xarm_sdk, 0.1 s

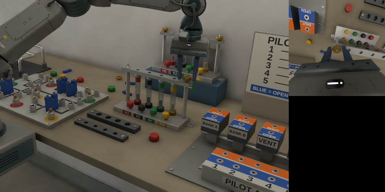R 523 -442 1021, 0 0 -100, -30 95 0, 36. Base. Camera -357 -849 1369, 77 49 -40, 55 -83 3
arm.set_servo_cartesian([522.9, -442.4, 1020.7, 179.9, -0.2, -162.5])
arm.set_gripper_position(276)
base.move(0.0, 0.0, 0.0)

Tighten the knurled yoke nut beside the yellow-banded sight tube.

arm.set_servo_cartesian([523.4, -443.4, 1020.6, 179.9, -0.2, -132.5])
base.move(0.1, 0.0, 0.0)
